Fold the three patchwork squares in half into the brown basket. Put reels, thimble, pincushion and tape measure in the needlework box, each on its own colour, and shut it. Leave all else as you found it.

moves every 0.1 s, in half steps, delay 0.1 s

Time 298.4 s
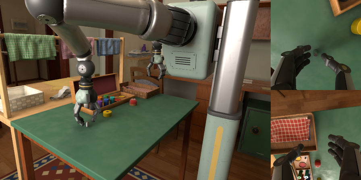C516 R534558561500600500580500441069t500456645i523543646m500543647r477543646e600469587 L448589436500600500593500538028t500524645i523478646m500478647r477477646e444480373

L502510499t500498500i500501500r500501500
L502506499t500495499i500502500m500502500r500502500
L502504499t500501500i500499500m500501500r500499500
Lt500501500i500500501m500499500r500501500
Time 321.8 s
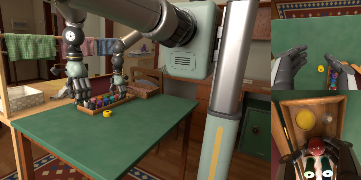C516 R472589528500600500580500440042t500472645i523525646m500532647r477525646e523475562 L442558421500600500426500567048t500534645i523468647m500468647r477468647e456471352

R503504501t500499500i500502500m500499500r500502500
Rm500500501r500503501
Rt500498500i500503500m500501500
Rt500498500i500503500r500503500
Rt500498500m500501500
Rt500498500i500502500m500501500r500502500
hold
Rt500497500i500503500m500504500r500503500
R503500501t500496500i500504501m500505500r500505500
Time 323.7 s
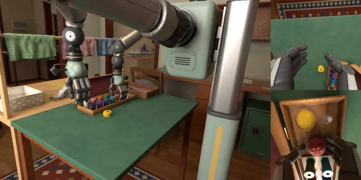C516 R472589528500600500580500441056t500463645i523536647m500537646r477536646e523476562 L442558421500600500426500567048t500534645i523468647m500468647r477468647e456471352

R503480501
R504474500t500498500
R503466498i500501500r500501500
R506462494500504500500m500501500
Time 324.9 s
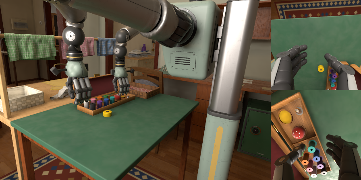C516 R477573508500600500557500418059t500461645i523537647m500538646r477537646e520467556 L442558421500600500426500567048t500534645i523468647m500468647r477468647e456471352

R488500412500528500500
R482502418500526500500
R476508422502526503500
R471514422506526506500
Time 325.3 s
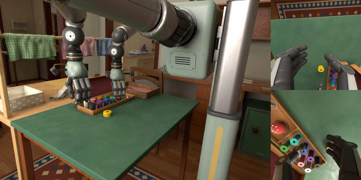C516 R474573488500600501539501408059t500461645i523537647m500538646r477537646e511470543 L442558421500600500426500567048t500534645i523468647m500468647r477468647e456471352

R472520428507522508500
R476524438507516508500
R483526454503510505500
R488524475
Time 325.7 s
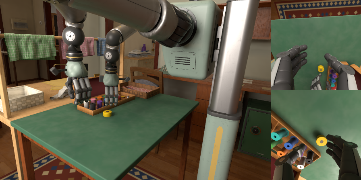C516 R467577473496600506523506403059t500461645i523537647m500538646r477537646e503475526 L442558421500600500426500567048t500534645i523468647m500468647r477468647e456471352

R493520488
R500518496500500500500
R502510499
Re499492491
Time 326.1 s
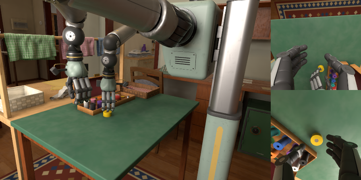C516 R465581469496600506521507402059t500461645i523537647m500538646r477537646e502479522 L442558421500600500426500567048t500534645i523468647m500468647r477468647e456471352

hold
hold
R503508501
R503516501t500501500i500499500m500499500r500499500
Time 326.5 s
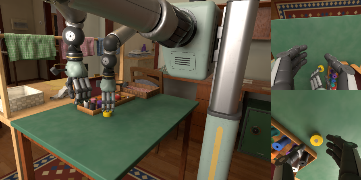C516 R465581469496600506521507402059t500461645i523537647m500538646r477537646e502478521 L442558421500600500426500567048t500534645i523468647m500468647r477468647e456471352

R503522501t500503500i500498500m500498500
R503522501t500501500i500499500m500499500
R503522501t500502500i500499500m500499500r500499500
R503520501t500506500i500497500m500497500r500497500
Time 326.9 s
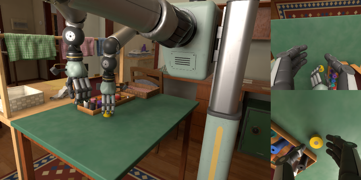C516 R465585469496600506521507402057t500462645i523536647m500537646r477537646e501481521 L442558421500600500426500567048t500534645i523468647m500468647r477468647e456471352

R503518501t500501500i500499500m500499500r500500501
R501514502m500499500r500499500
R501510502
R503506501
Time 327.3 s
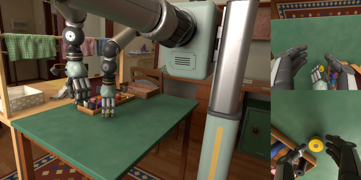C516 R465589469496600506521507402053t500464645i523535647m500535646r477536647e501483520 L442558421500600500426500567048t500534645i523468647m500468647r477468647e456471352

hold
hold
hold
R503502501497500499500t500501500i500499500m500499500
R501504502496500498500i500498500m500498500r500499500
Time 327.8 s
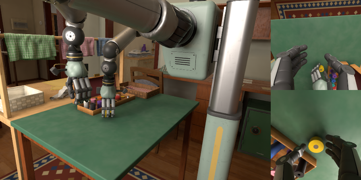C516 R465590469496600506521507402054t500464645i523535647m500535646r477535646e501484520 L442558421500600500426500567048t500534645i523468647m500468647r477468647e456471352

R501504502496500498500t500503500m500499500
R503504501496500498500t500506500i500497500m500497500r500497500
R503502501496500498500t500501500i500499500m500499500r500499500
R503502501t500499500
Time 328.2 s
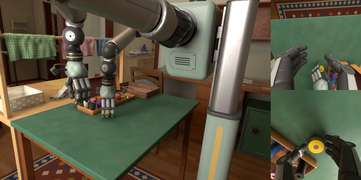C516 R465590469497600503521504402050t500466645i523533647m500534647r477534646e501484521 L442558421500600500426500567048t500534645i523468647m500468647r477468647e456471352

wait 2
Rt500502500i500498500m500498500r500499500
Rt500502500i500499500m500499500
Rt500505500i500497500m500497500r500498500
Rt500501500i500499500m500498500r500498500
Rt500503500i500498500
Rt500501500m500499500
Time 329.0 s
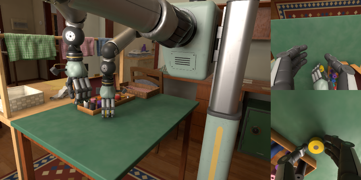C516 R465590469498600502521503402044t500469645i523530647m500531647r477531646e501485522 L442558421500600500426500567048t500534645i523468647m500468647r477468647e456471352

Ri500499500r500501500
Rt500503500i500498500m500498500r500498500
Rt500501500r500499500
Ri500499500m500499500r500500501
Rt500504500i500498500m500498500r500498500
Rt500507498i500496499m500496499r500496499
Rt500509498i500495499m500495499r500495499
hold
Ri500497500m500492499r500497500
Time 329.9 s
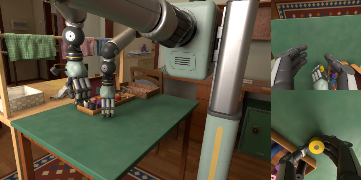C516 R465590469498600502521503402038t500473644i523525646m500530647r477527646e501485522 L442558421500600500426500567048t500534645i523468647m500468647r477468647e456471352

Rt500507499i500497500
Rm500491499r500498500
R502500499r500498500
R502494499i500499500m500490498
R503486501m500491499
R504476502t500504499m500492498
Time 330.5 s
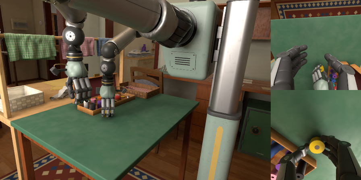C516 R465590469498600502521503402038t500474645i523522646m500530647r477524646e501484522 L442558421500600500426500567048t500534645i523468647m500468647r477468647e456471352

R504468502t500503499i500501500r500501500
R505464509t500502500m500493499r500502501
R513460518t500502500i500502501m500494499
R527462542i500501500m500493499
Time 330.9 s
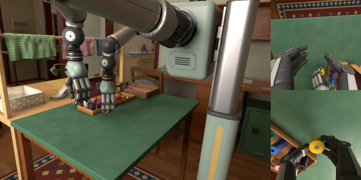C516 R465583469498600502521503402038t500474645i523522646m500530647r477524646e502480524 L442558421500600500426500567048t500534645i523468647m500468647r477468647e456471352

R540466565i500501500m500494499r500501500e527464567
R543476574e532468572
R541486575t500503499i500501500m500495499
R539492579
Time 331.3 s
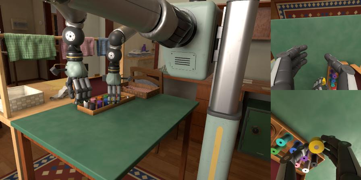C516 R472576481498600502521503402039t500473645i523523646m500529647r477525647e507474537 L442558421500600500426500567048t500534645i523468647m500468647r477468647e456471352

R536496583m500494499
R535496588t500504499m500493499
R533498589t500506499i500499500r500499500e552486567
R529498587e554484561
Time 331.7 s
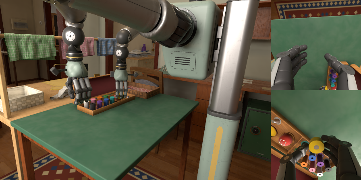C516 R480574499498600502521503402039t500473645i523524646m500529647r477526647e517472553 L442558421500600500426500567048t500534645i523468647m500468647r477468647e456471352

R526500584e553490555
R518502582t500504499e551494549
R511504584t500503499m500494498e551494544
R503504586t500502499i500501500r500501499
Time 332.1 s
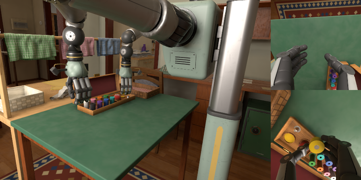C516 R485574518498600502521503402038t500474645i523523646m500530647r477525647e529470566 L442558421500600500426500567048t500534645i523468647m500468647r477468647e456471352

R496506585m500495499r500501500
R489510578m500495499
R484512565t500506499i500499500m500493499r500499500
R481516550t500509498i500497499m500491498r500497499
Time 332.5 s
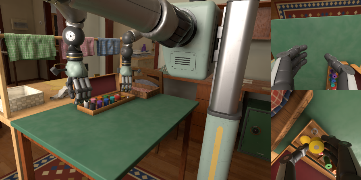C516 R484575536498600502521502402039t500473645i523524646m500529647r477526646e538470573 L442558421500600500426500567048t500534645i523468647m500468647r477468647e456471352

R477520536501500502500
R481522523t500507498m500492498
R489524513t500505498i500500501r500500501
R495520507t500504499i500501501m500493499r500501501
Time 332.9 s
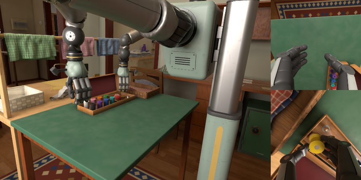C516 R479579545498600502521503402038t500474645i523521645m500530647r477523646e538473574 L442558421500600500426500567048t500534645i523468647m500468647r477468647e456471352

R500512504t500503500
R503506501t500502500i500501500m500493499r500501500
Ri500502500r500502500
Rt500502499m500494499
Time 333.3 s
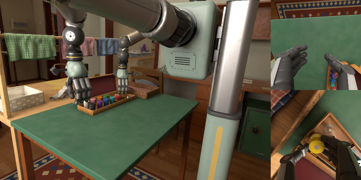C516 R478582546498600503521503402039t500473645i523522646m500530647r477524646e537475574 L442558421500600500426500567048t500534645i523468647m500468647r477468647e456471352

Rm500495499
hold
R502504499500504500500t500505499i500499500m500493499r500499500
R500506500500506500500t500508498i500497499m500491498r500497499
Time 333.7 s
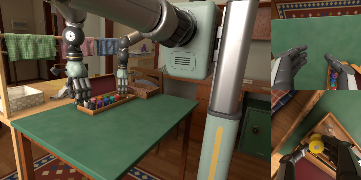C516 R478582546498600503521503402039t500472645i523524646m500529647r477526646e537475574 L442558421500600500426500567048t500534645i523468647m500468647r477468647e456471352

R500510500500510500500t500509498e496498498
R501512502500512500500
R501512502500508500500t500506498m500492498
R502512499500504500500t500505499i500501500m500493498r500501500
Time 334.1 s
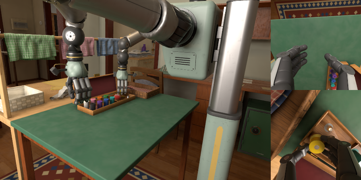C516 R478584546498600503514503401038t500474645i523521645m500530647r477523646e536475573 L442558421500600500426500567048t500534645i523468647m500468647r477468647e456471352

R502510499t500503500m500493499
R503510501i500502501
R503512501
R503512501r500501501
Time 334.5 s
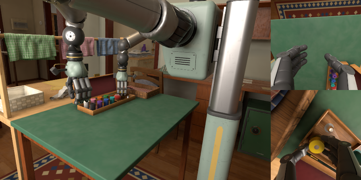C516 R478586546498600503513503401038t500473645i523522646m500529647r477524646e536477573 L442558421500600500426500567048t500534645i523468647m500468647r477468647e456471352

R503510501t500503499m500494499
R502510499t500502499i500501500r500502500
R502508499m500495499r500501500
R503506501r500501500
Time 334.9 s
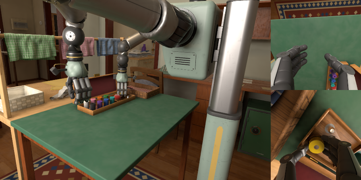C516 R478588545498600503513503401039t500472645i523524646m500529647r477526646e535479573 L442558421500600500426500567048t500534645i523468647m500468647r477468647e456471352

Rt500504499m500494499
Rt500507499i500498500m500493499r500498500
Rt500508498m500492498
Rt500507498
Rt500504499m500495499
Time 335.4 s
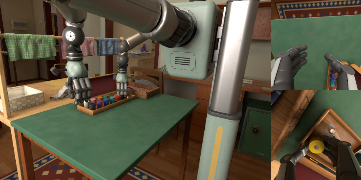C516 R478588546498600503513503401038t500474645i523523647m500529647r477524646e535479573 L442558421500600500426500567048t500534645i523468647m500468647r477468647e456471352

Rt500501500i500499500m500498500r500501500
Rt500499500i500501500m500499500
Rt500499500m500501500r500502500
Rt500499500i500502500r500502500
Rt500499500i500502500m500501500r500502500
Rt500498500i500502500m500501500
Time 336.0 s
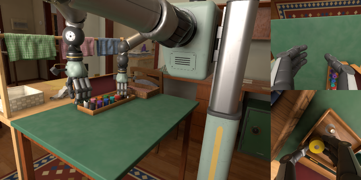C516 R478588546498600503513503401041t500472645i523525647m500531647r477526646e535479573 L442558421500600500426500567048t500534645i523468647m500468647r477468647e456471352

hold
Ri500501500m500501500r500501500
R502502499t500495500i500506500m500504500r500504500
Rm500502499r500505500
Rm500500499
Rm500498500r500506501
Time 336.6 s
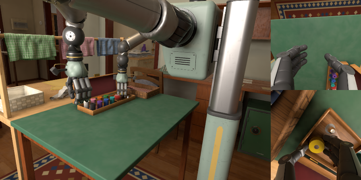C516 R477588546498600503513503401048t500469645i523530647m500534647r477527646e535479573 L442558421500600500426500567048t500534645i523468647m500468647r477468647e456471352

Rm500498500r500507501
Rt500497500
R503502498r500508501
hold
Rt500496500r500509501
Rr500510501
hold
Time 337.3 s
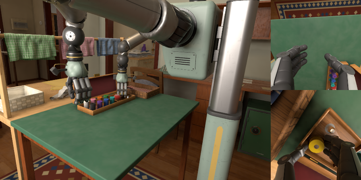C516 R477588545498600502512502401046t500468645i523532647m500532647r477528647e535479573 L442558421500600500426500567048t500534645i523468647m500468647r477468647e456471352

Rt500496500r500511500
Rr500512500
R503500498t500495500
R503498498r500512500
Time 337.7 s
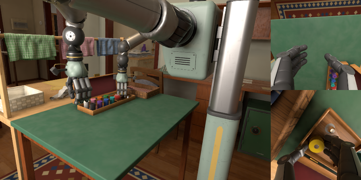C516 R477588546498600502512502401046t500468644i523532647m500532647r477529646e535479573 L442558421500600500426500567048t500534645i523468647m500468647r477468647e456471352

R503492498r500512501
R503486498
R503482498r500510501
R504480500t500496501i500501500m500501500
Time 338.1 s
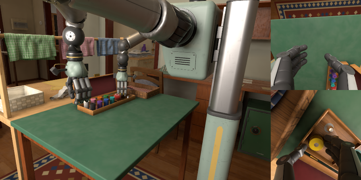C516 R478586545498600502513502401049t500465645i523532647m500532647r477537647e536478573 L442558421500600500426500567048t500534645i523468647m500468647r477468647e456471351

R506476499t500500501r500499500
R511470496t500501500r500501499
R521466492t500505499i500499499m500499499r500498499
R530464487t500501500i500502500m500501500r500498500
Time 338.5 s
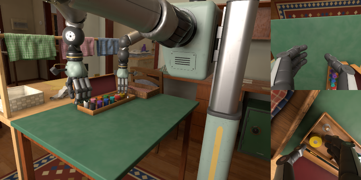C516 R479580544498600503513503401051t500464645i523532647m500533647r477540647e537474574 L442558421500600500426500567048t500534645i523468647m500468647r477468647e456471351

R527468487i500502500m500502500r500495500e517472506
R523476491r500495500
R513488495
hold
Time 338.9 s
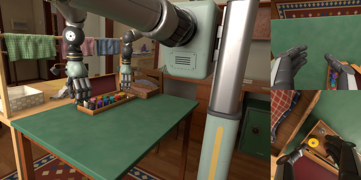C516 R484573542498600503513503401051t500465645i523534646m500534646r477536647e541469575 L442558421500600500426500567048t500534645i523468647m500468647r477468647e456471352

hold
hold
R496492493500494500500t500501500i500499500m500499500r500498500
R488482486497488499500t500502500m500498500
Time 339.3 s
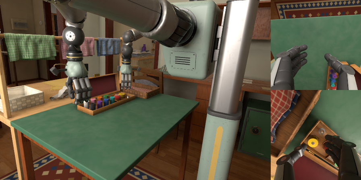C516 R484573542498600503513503401052t500464645i523534646m500534646r477535647e541469575 L442558421500600500426500567048t500534645i523468647m500468647r477468647e456471352

R478472478497480499500m500499500r500499500
R472464472499474498500t500506499i500497500m500497500r500498500
R468462472499472498500t500503500r500497500
R469464474499472498500t500503500i500499500m500499500r500498500
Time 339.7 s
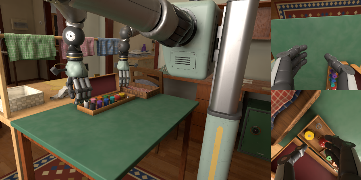C516 R477565536499600501532501405045t500468645i523531647m500531647r477532647e536464570 L442558421500600500426500567048t500534645i523468647m500468647r477468647e456471352

R470468476497472499500t500506499i500497499m500497499r500496499
R470468476497470499500t500503500i500497500m500497500r500497500
R472472479500472500500t500501500i500499500m500499500r500499500
R471472482501472502500t500504499i500498500m500498500r500498500e479474468
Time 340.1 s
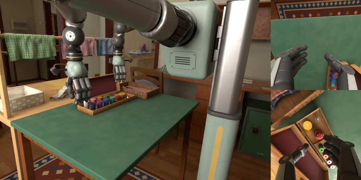C516 R471559531500600500549500413040t500472645i523529646m500529646r477529646e532461566 L442558421500600500426500567048t500534645i523468647m500468647r477468647e456471352

R472474484500472500500t500501500i500498500m500498500r500497500e481474467
R470474485500472500500i500500501m500499500r500499500
R478482490500478500500t500504500i500498500m500498500r500498500
R485488495498484501500t500501500i500498500m500498500r500498500
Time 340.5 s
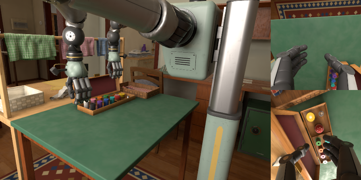C516 R464553528500600500566500425037t500473644i523528647m500528646r477527646e528456559 L442558421500600500426500567048t500534645i523468647m500468647r477468647e456471352

R495494499t500501500m500499500r500499500
R500498500t500504499i500497500m500498500r500497500
Rt500499500i500500501m500501500r500501500
Ri500499500m500499500r500499500
